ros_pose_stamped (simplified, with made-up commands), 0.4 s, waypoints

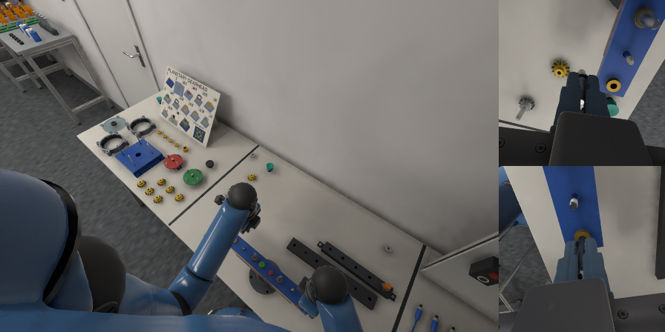R 252 -105 146, 0 0 -100, 93 -37 0, 9. L 401 133 172, 8 -2 -100, -95 30 -8, 9. Base. Camera 102 24 908, 59 20 -78, 32 -95 0
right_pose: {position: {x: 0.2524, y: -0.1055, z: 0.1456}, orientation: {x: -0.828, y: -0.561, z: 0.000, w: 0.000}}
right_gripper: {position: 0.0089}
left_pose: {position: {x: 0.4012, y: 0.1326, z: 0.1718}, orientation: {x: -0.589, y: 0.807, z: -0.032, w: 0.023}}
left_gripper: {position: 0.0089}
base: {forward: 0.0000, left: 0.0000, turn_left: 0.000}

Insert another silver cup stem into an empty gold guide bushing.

right_pose: {position: {x: 0.2525, y: -0.1054, z: 0.1355}, orientation: {x: -0.828, y: -0.561, z: -0.001, w: 0.000}}
right_gripper: {position: 0.0000}
left_pose: {position: {x: 0.4010, y: 0.1324, z: 0.1720}, orientation: {x: -0.589, y: 0.807, z: -0.032, w: 0.024}}
left_gripper: {position: 0.0000}
